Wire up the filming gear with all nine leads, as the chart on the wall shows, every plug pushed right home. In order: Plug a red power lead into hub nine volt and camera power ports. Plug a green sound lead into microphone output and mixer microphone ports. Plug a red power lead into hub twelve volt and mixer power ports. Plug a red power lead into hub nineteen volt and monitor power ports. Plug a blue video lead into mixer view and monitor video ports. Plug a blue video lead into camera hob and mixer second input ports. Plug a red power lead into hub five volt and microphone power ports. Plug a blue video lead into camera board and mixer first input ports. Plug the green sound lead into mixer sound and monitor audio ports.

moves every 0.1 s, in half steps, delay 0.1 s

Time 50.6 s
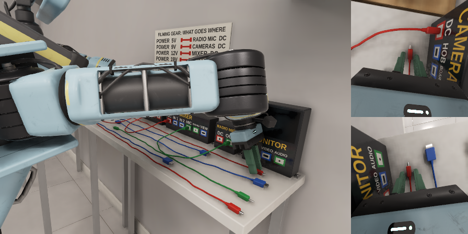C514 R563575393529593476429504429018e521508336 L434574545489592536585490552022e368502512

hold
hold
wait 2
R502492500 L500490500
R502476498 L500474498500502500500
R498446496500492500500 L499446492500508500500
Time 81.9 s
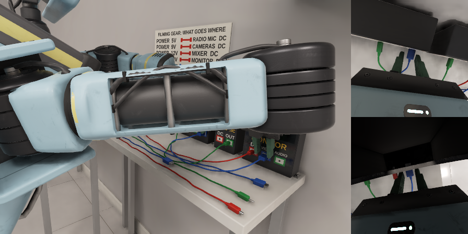C514 R569561399529593522563499422029e529504313 L523560452528592527566502425029e435499462

R484456481500528500500 L431460533500468500500
R486468483500532500500 L433472535500462500500
R488476485500534500500 L435480535500460502500
R488482485500534500500 L435484537498460502500
R489484487500534500500 L435486537498462500500
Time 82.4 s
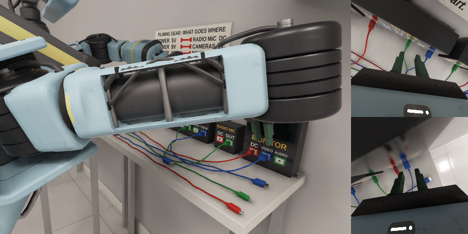C514 R565551394534593514540499409029e528500311 L506551460519592534586502448029e425490472

R488488485498532500500e497482506 L431490539500462500500e461476528
R488488485498532500500 L428492539500460502500e458476526
R488490483500534500500 L428494541500460502500e457482528
R488494483500534500500 L428496543500460500500e455486531
R488496485500534500500 L426500545500460500500e451488531
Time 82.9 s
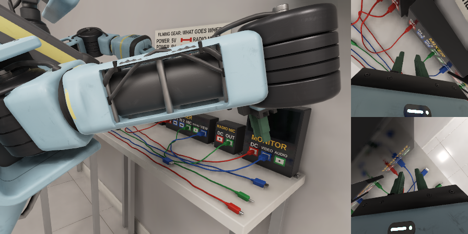C514 R562548390537593503510499401029e528497313 L487549471506592539598501482029e413485480

R488498485500534500500 L424502546498460500500
R488502485500534500500 L424504544498462502500
R488502485500534500500 L426504543500462502500
R488504485500532500500 L428506543500460500500
R491508487500532500500 L432510543500460500500
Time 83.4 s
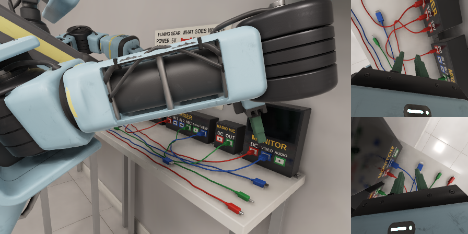C514 R559548386536593492479500402029e528496314 L467550483492592538598500519029e399484489

R491510487500534500500 L432514543500462502500e454500521
R491512487500534500500 L436514541500462500500
R493514489500534500500 L439516538500460500500
R493518489500534500500 L441520538500460500500
R493524489500532500500 L438526540500462500500
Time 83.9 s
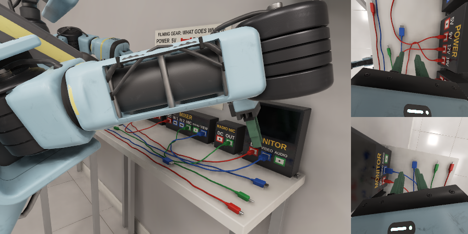C514 R556551383533593481449500414029e528496317 L449554493480593532585500553029e387486494

R493530489500530500500 L438534540500466500500
R495538492500520502500 L447542535500476500500e463522516
R498544496500510502500 L461546528500488500500e473518511
R500538498500504500500e502510504 L478538518
R500526498e500500504 L493524509
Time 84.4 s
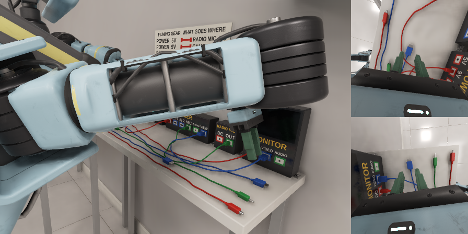C514 R555561381528593475434500425029e529500318 L435564502474593527571500571029e377491498

R500510500e500500502 L498512502
hold
hold
hold
hold
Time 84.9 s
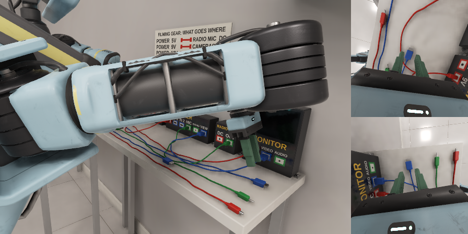C514 R555563381528593475434500425029e529500319 L435566503474593527571500571029e377492499

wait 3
L500498500
hold
hold
R500502500 L500500498498500500497
R498502502 L503502494498504500500
R496506504500502500500 L509506489500508502500
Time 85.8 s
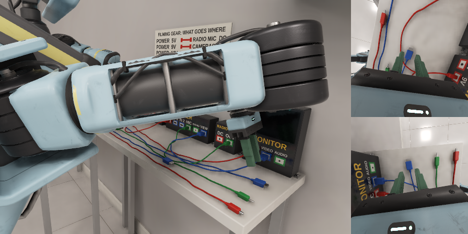C514 R555563381528593475434500425029e529500319 L435566503474593526571500570026e378492499

R500516502500504500500 L511516489500516502500
R506528497498504498500 L507526491500520502500
R509542491 L502532498500514500500
R513548489500502500500 L496532504500506500500
R513542489 L495526507
